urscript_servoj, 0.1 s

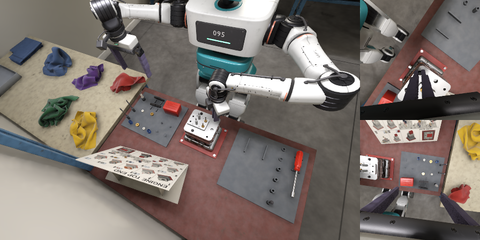R joints 114 59 -81 108 -68 114 -125, 383 -286 358, 0 0 -100, 0 -100 0, 128. L joints 100 31 -99 118 96 -82 40, 366 88 166, 1 -1 -100, 71 70 0, 9. Torso joints 379. Base. Camera 724 209 866, -35 -34 -88, -47 87 -15
servoj([1.9899, 1.0287, -1.4111, 1.8812, -1.1792, 1.9830, -2.1880]) # right
rq_move(0) # right
servoj([1.7486, 0.5486, -1.7269, 2.0594, 1.6702, -1.4368, 0.6988]) # left
rq_move(237) # left
set_torso([0.379])
set_base([0.000, 0.000, 0.0000])

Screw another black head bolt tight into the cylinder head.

servoj([1.9904, 1.0279, -1.4109, 1.8827, -1.1785, 1.9830, -2.1858]) # right
servoj([1.7348, 0.5503, -1.7127, 2.0592, 1.6684, -1.4575, 0.1762]) # left
rq_move(255) # left
set_base([0.000, 0.000, 0.0003])
